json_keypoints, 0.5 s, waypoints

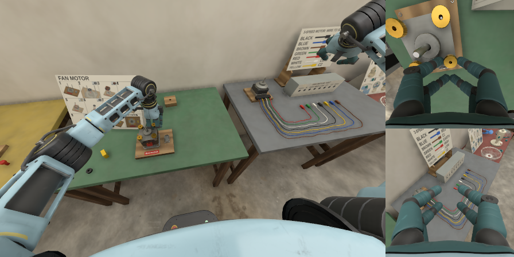R 523 -609 1239, 47 -67 -57, -82 -58 0, 28, tips 18 -22 131, 19 22 131, -19 22 131, -19 -23 131. L 563 93 940, 0 0 -100, 98 -19 0, 22, tips 19 20 131, 19 -18 131, -19 -7 127, -19 8 127. Base. Camera 128 -14 1444, 60 -10 -79, -17 -99 0
{"right": {"points": [466.4, -528.6, 1307.9, 542.8, -595.1, 1239.2, 503.4, -622.9, 1239.2], "thumb": [18.3, -22.1, 130.8], "index": [18.6, 22.3, 131.2], "middle": [-18.6, 22.2, 130.6], "ring": [-18.6, -22.6, 130.8]}, "left": {"points": [562.5, 92.9, 1060.3, 583.3, 89.1, 940.3, 542.0, 97.3, 940.3], "thumb": [19.1, 19.9, 130.6], "index": [18.6, -18.4, 130.8], "middle": [-18.6, -7.0, 127.4], "ring": [-18.6, 7.7, 127.4]}, "base": [0.0, 0.0, 0.000]}

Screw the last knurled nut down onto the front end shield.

{"right": {"points": [466.2, -529.0, 1307.9, 542.5, -595.5, 1239.2, 503.3, -623.1, 1239.2], "thumb": [18.3, -22.3, 130.9], "index": [18.6, 22.2, 131.3], "middle": [-18.6, 22.5, 130.7], "ring": [-18.6, -21.8, 130.7]}, "left": {"points": [583.0, 101.9, 1059.9, 593.1, 122.8, 939.9, 571.8, 81.5, 939.9], "thumb": [18.8, 21.8, 130.4], "index": [18.6, -20.7, 130.7], "middle": [-18.6, -9.3, 127.3], "ring": [-18.6, 10.2, 127.3]}, "base": [-0.1, -0.1, 0.000]}
